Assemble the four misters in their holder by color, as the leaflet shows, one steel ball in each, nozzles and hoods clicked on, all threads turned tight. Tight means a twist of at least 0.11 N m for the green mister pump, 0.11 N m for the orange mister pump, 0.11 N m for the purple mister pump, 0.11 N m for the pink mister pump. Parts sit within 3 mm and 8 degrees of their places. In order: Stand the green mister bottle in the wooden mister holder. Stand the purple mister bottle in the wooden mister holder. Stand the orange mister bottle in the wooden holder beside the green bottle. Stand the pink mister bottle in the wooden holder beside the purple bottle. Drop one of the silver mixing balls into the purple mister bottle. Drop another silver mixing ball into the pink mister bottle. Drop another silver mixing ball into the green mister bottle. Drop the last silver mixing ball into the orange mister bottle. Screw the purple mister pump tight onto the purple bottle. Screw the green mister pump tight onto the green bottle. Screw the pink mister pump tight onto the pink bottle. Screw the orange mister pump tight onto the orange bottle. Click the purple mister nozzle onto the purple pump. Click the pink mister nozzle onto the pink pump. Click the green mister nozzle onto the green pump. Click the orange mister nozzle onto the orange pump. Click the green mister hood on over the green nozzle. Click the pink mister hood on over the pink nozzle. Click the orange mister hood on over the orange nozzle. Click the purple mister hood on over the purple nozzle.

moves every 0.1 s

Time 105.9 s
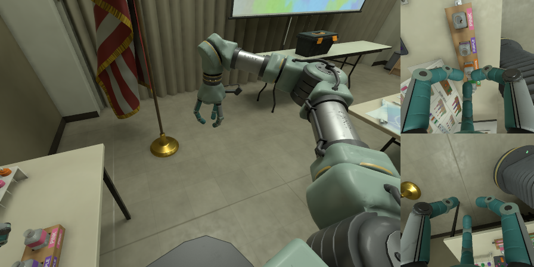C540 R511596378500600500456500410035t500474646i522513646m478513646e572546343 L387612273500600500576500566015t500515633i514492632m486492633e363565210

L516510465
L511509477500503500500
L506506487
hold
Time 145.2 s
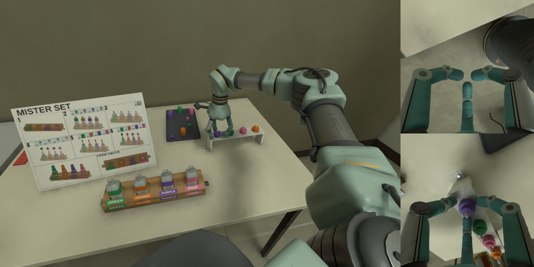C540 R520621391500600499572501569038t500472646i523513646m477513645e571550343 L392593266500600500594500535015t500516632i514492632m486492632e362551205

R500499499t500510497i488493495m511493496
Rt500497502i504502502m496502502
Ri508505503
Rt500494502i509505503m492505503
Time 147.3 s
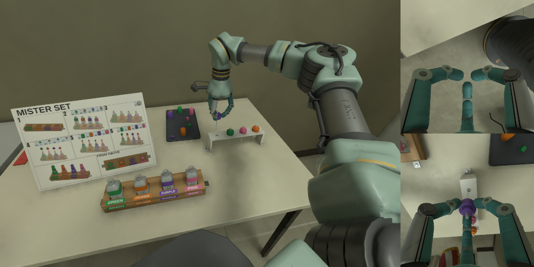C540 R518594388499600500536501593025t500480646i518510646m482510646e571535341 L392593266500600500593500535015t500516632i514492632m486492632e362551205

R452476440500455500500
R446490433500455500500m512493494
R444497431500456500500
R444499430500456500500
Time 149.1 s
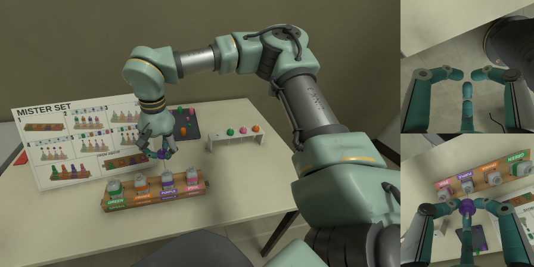C540 R474594335500600499420501561025t500480646i518510646m482510646e544528342 L392593266500600500593500535015t500516632i514492632m486492632e363551205

R503499500
hold
R502499500
hold
hold
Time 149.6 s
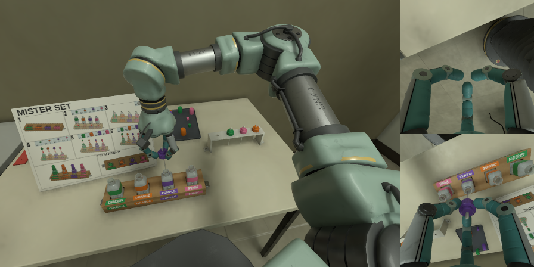C540 R474594335500600499421501561025t500480646i518510646m482510646e544528342 L392593266500600500593500535015t500516632i514492632m486492632e363551205

R500506499
R499515499
R499530499
R499540500
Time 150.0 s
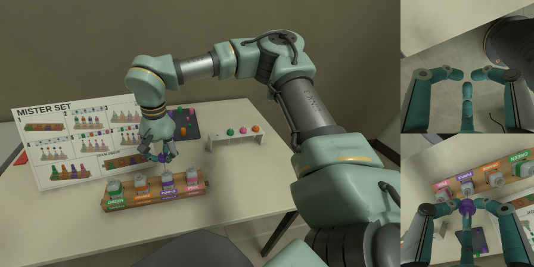C540 R474600335500600499421501561025t500480646i518510646m482510646e543530343 L392593266500600500593500535015t500516632i514492632m486492632e363551205

R500544499
R501540499
R502531499
R502522499501503500500
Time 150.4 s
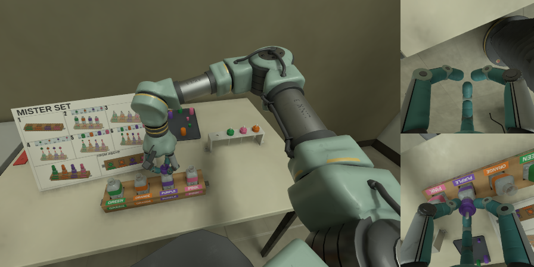C540 R474613335500600499421501561025t500480646i518510646m482510646e542539345 L392593266500600500594500535015t500516632i514492632m486492632e363551205

R501512500501524500500
R500505500501547500500
R500501500500566500500
R501500500500574500500m511494495e503520503
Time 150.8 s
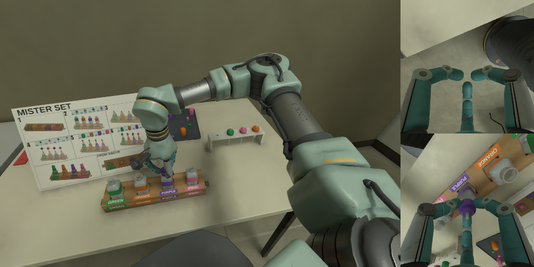C540 R474615335500600500459500591025t500480646i518510646m482510646e542542346 L392593266500600500594500535015t500516632i514492632m486492632e363551205

R501500500500577501500
R501500500500577500500
R501500500500577500500
R501500500500577500500
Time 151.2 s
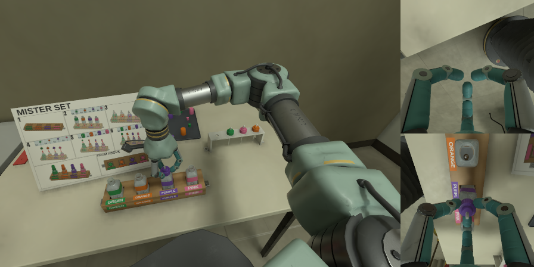C540 R473615335500600499542501591025t500480646i518510646m482510646e543548347 L392593266500600500593500535015t500516632i514492632m486492632e363551205

R501500500500578500500
R501500500501578500500
R502500500500578500500
R502500500501577500500
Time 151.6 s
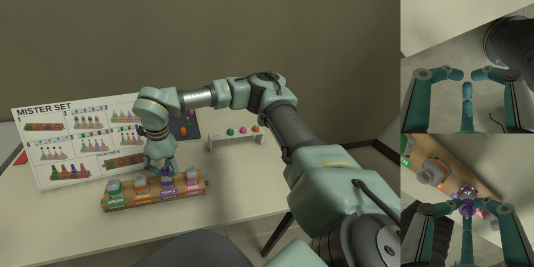C540 R474615335500600500596500527025t500480646i518510646m482510646e543553347 L392593266500600500593500535015t500516632i514492632m486492632e363551205

R502500500500577500500
R502500500500577500500
R502500500500577500500i488495495
R502500500500577500500e497523499
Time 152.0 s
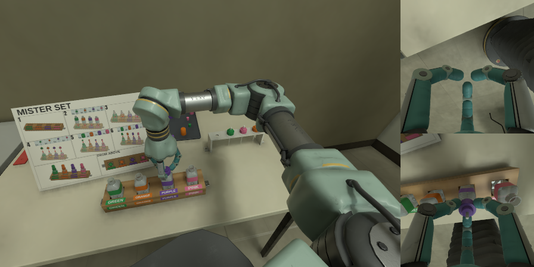C540 R474615335500600500583500445025t500480646i518510646m482510646e543558347 L392593266500600500594500535015t500516632i514492632m486492632e363551205

R502500500500577500500
R502500499500578500500
R502500499500578500500
R502500499500577500500
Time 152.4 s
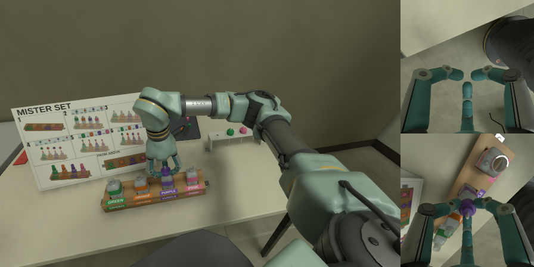C540 R474615335500600500512500401025t500480646i518510646m482510646e543566347 L392593266500600500594500535015t500516632i514492632m486492632e363551205

R501500499500577500500
R501500499500577500500e493524496
R501499499500576499500t500509496m510493496
R501499499500575500500e494517497
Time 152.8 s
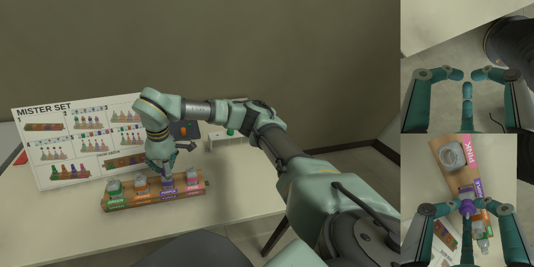C540 R474615335500600500433500426025t500480646i518511646m481510646e541573346 L392593266500600500593500535015t500516632i514492632m486492632e363551205

R501499499500574500500e496510498
R501499499500572500500
R501499499500555500500
R501499500500533500500
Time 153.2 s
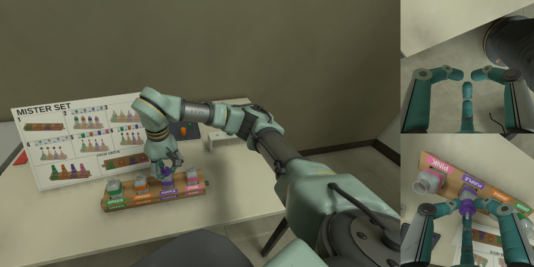C540 R474615335500600500400501490025t500480646i518511646m481510646e540576345 L392593266500600500593500535015t500516632i514492632m486492632e363551205

hold
hold
hold
R501499499499496500500t500508497i490494496m510494496e501496501
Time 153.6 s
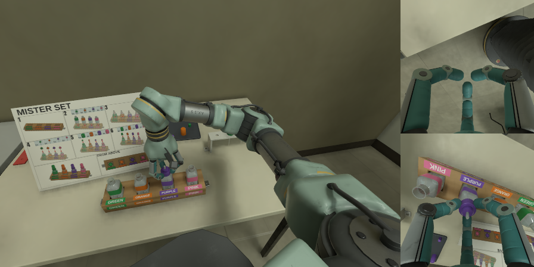C540 R474615335500600500400500497025t500480646i518511646m481510646e540577345 L392593266500600500593500535015t500516632i514492632m486492632e363551205

R501499499500490500500t500503498i496498498m504497498e501491502
R501499500500471500500t500499500i501500500m499500500e506476505
R502499499500451500500t500498500i502501500m498501500
R502499500500436500500t500497500i503502500m498502500
